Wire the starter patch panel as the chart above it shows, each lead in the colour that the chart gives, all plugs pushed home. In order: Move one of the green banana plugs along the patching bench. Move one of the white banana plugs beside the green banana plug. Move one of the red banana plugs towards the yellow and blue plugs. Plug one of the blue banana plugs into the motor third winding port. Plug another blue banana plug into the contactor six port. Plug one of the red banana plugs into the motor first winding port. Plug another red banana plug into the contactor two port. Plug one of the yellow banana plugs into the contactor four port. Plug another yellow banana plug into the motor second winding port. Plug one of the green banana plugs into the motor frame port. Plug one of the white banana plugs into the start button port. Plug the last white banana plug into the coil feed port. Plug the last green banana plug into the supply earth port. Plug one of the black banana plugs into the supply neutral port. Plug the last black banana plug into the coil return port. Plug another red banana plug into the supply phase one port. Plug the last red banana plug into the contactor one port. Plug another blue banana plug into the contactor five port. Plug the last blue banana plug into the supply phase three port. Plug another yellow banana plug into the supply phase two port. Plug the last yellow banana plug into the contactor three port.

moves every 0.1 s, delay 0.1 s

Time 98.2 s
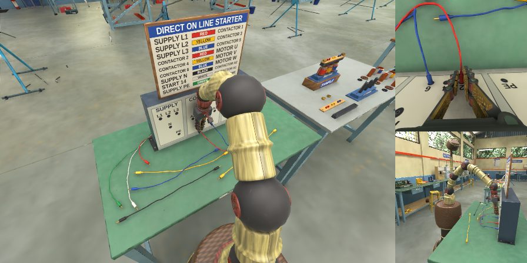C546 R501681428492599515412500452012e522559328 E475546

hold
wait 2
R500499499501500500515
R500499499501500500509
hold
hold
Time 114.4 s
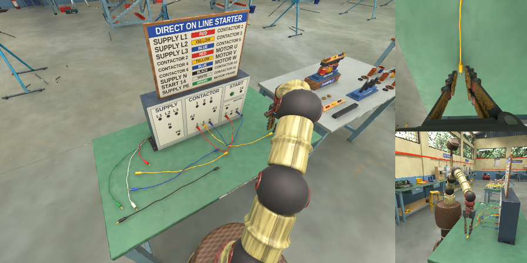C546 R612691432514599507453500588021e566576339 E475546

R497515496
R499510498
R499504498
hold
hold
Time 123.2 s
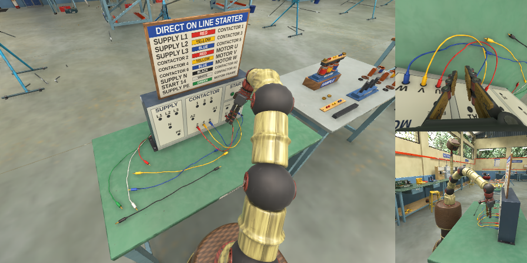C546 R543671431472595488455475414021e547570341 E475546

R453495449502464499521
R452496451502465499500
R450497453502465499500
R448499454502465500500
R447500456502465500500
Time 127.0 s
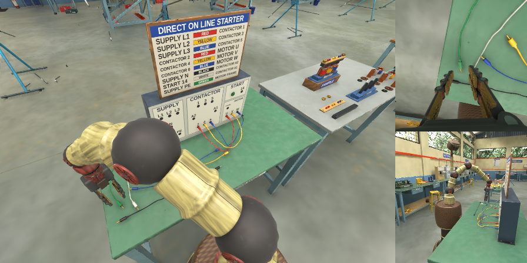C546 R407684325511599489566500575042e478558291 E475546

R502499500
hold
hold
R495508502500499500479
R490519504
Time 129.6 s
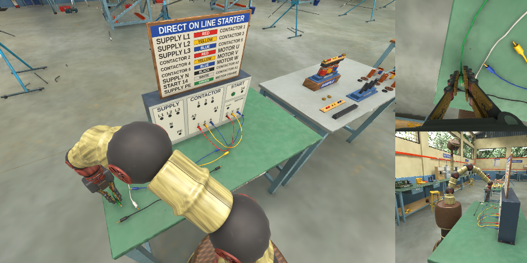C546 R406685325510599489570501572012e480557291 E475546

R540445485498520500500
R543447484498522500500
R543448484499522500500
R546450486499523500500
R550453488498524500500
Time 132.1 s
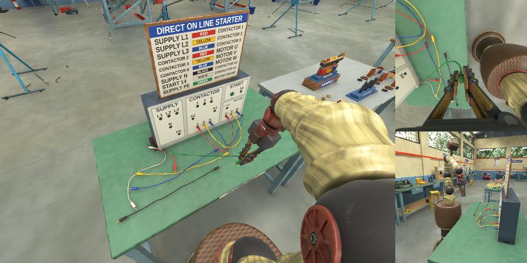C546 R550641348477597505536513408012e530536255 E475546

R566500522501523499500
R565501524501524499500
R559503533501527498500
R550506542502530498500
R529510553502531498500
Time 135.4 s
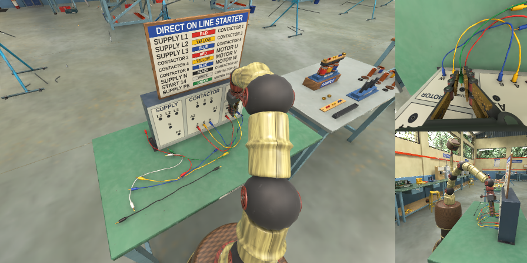C546 R551665446509596527414521453012e538560329 E475546

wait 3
R499498499
R498498501
R497498503
R497498504
R497498504
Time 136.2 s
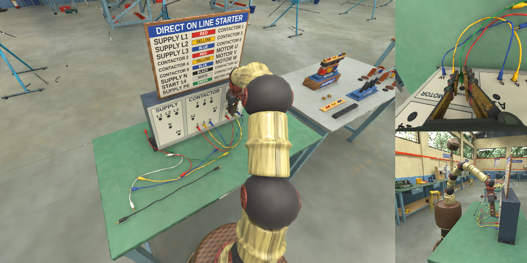C546 R550665448509596526414521453012e538561331 E475546

R497498503
R497497503
R497497503
R497497504
R497498504
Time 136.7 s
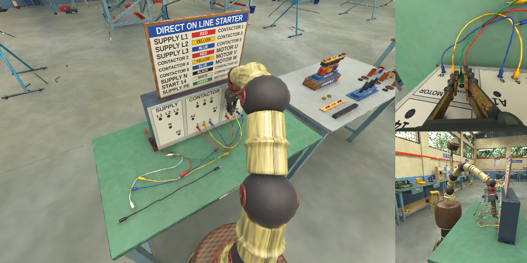C546 R549665450509596526414521453012e538562333 E475546

R497497505
R497497505
R497497505
R496497505
R496497507
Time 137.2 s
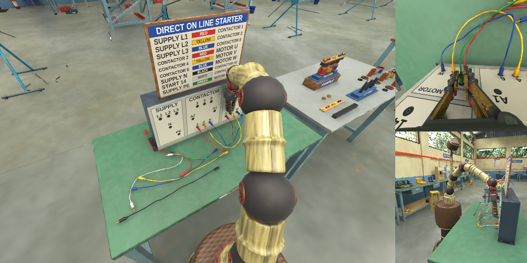C546 R548665452510596525414521453012e537564335 E475546

R495496508
R495496508
R500498499501500500500
hold
hold
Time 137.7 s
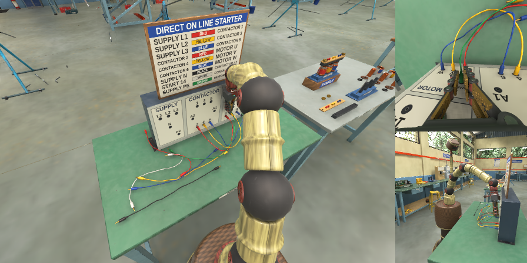C546 R548665453510596525414521453012e537564335 E475546

R500497499501500500500
hold
hold
R500497499502500500515
R500496499502500501509
hold
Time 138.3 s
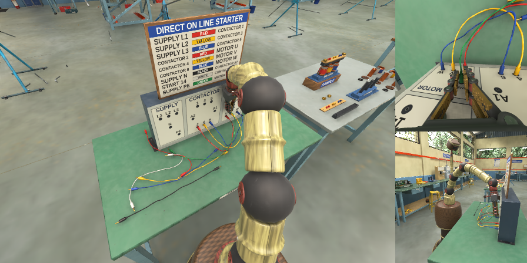C546 R548665453509596526414521453012e537563334 E475546

hold
hold
hold
hold
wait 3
R500498498
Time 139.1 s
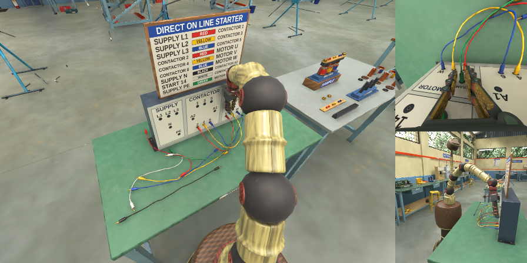C546 R548664452509596527414521453021e537563334 E475546

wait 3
R500489491
R500480483500498500500
R494474472500492500500
R487478463499485500500
R475484454499475501500
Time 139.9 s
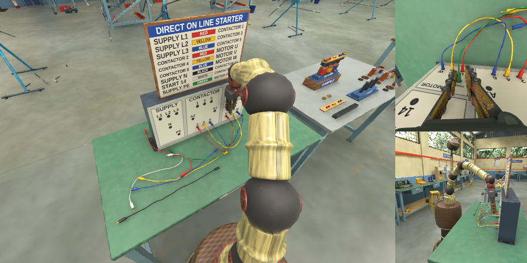C546 R546657443506596527419521445021e537555324 E475546

R466490448498468502500
R461494443497463502500
R459494443497462501521
R457496443496461501500
R456498445496461501500
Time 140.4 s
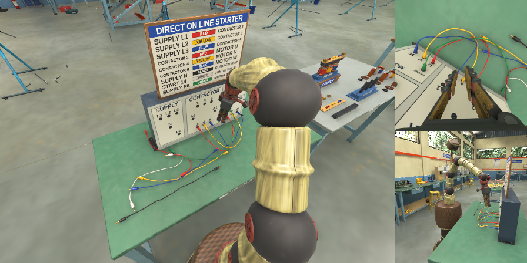C546 R527653416489597523466518408021e534544304 E475546

R454502447496461501500
R452504449496461500500
R450506451496461500500
R448508453497461500500
R448510454497461500500
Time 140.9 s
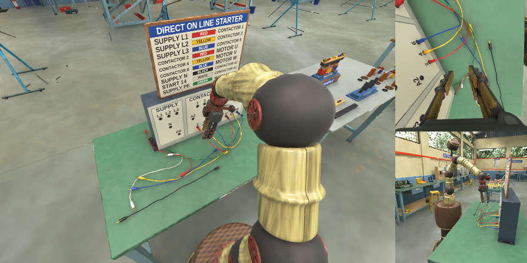C546 R503656392480598507531513406042e529541294 E475546

R448511454497461499500
R449510454497461499500
R449510454497461499500
R450510455498462499500
R449511455498462499500
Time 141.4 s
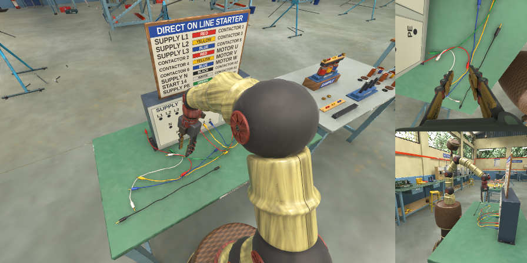C546 R477662369485598491584508446042e522542291 E475546

R449510455498462499500
R450510455499461498500
R450510456499461498500
R450510456500462499500
R450511456500463499500
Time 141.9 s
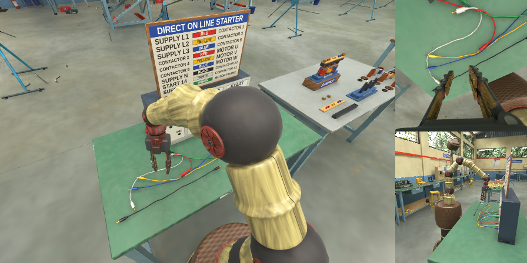C546 R451668347499599484600502510042e510544290 E475546

R451513456500465499500
R454518458500470499500
R458523460500477500500
R466523468500485501500
R475521476499492501500
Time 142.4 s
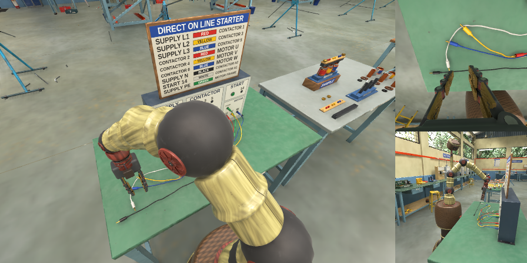C546 R429678328509599487584499554042e495549288 E475546

R485515484
R491510490
R495505494500500501500
R498503496
hold
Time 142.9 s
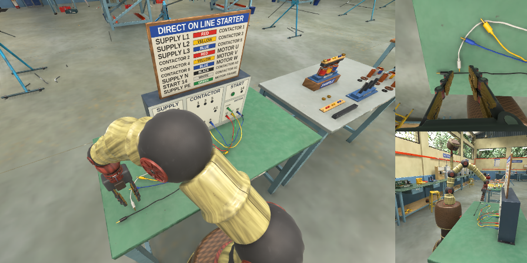C546 R424684323509599487583500556042e490551288 E475546

hold
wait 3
R502499500
hold
hold
hold
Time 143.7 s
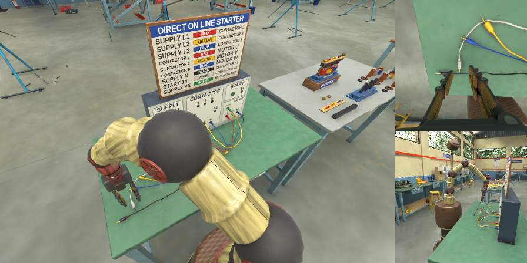C546 R424684323509599487583500556042e490552288 E475546

R496508504500501500479
R492518508
R491526509500501500500
R493524507501501501500
R498519503
R500512500
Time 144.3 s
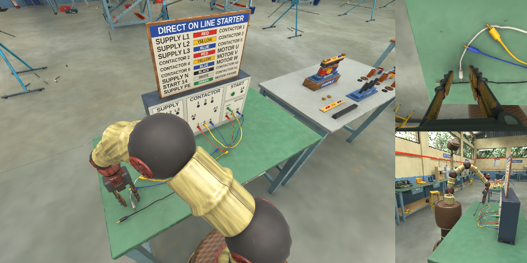C546 R420695326509599487584500555037e483558293 E475546

R502506499
hold
R501501499500500500485
hold
hold
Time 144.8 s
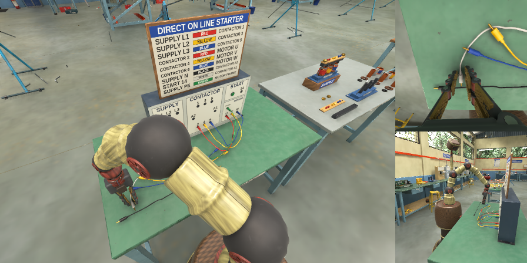C546 R420697326508599488584500554016e482559294 E475546

hold
R501500499
hold
hold
hold
R500488499
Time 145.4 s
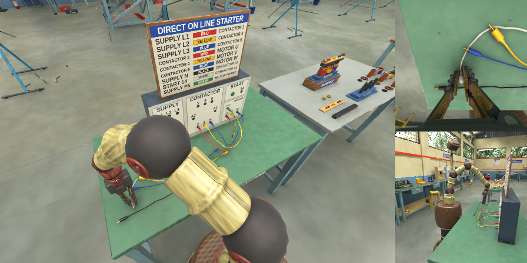C546 R420697326509599487584500554012e482559294 E475546

R498476497499502500500
R487468491500511501500
R475470484500520500500
R462477478500527500500
R456486475499531500500
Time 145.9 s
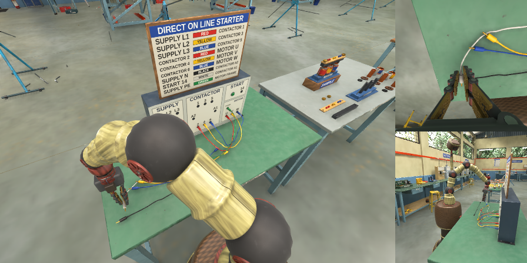C546 R410685321505599486594500533012e482555290 E475546

R452491476499533500500
R452492479500534500500
R451493482500534501500
R450494485500534501500
R449496488500534501500
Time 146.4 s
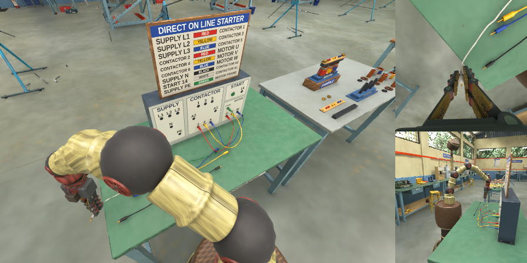C546 R385682311497599485597499475012e472560287 E475546

R447497490500534501500
R448498491501534502500
R451497493501532502500
R460498495500526502500
R469498496500520501500
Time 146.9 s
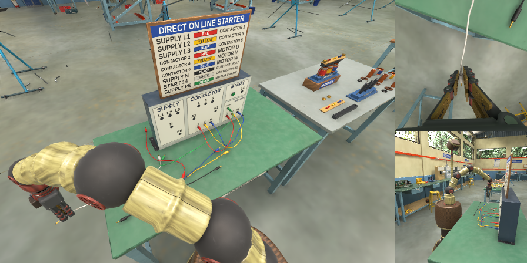C546 R360682307489599489569500428012e460568285 E475546

R480498498500514501500
R487497498500509501500
R493498498500506501500
R495498499
hold
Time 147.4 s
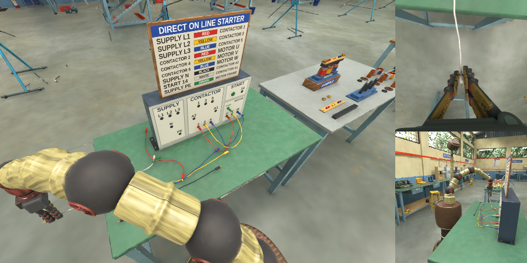C546 R353682306487599491556500417012e456572285 E475546

hold
R502498499500501501500
R502497499
R502497499500500500500
hold
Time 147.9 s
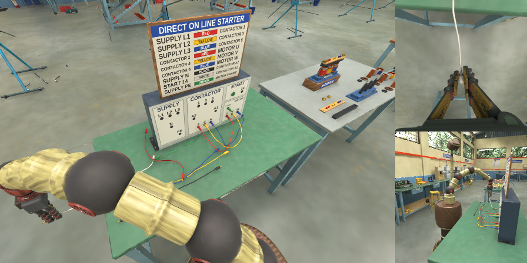C546 R353681306486599491556501417012e456572285 E475546

hold
hold
R500498498
R499498496
R498498494
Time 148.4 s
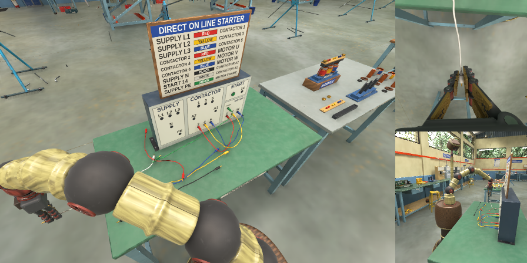C546 R352682305487599491556500417012e456572284 E475546

R497498494
R497498495
R498498495
R498497495
R498497494
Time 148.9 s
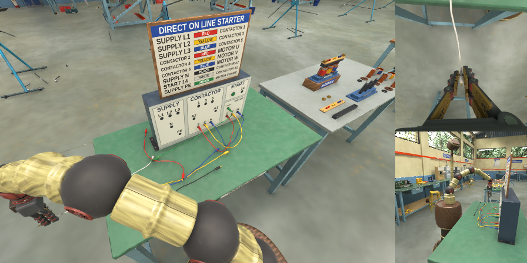C546 R350682303487599491556500417012e455573283 E475546

R498498494
R498498494
R497498495
R498498495
R498499495
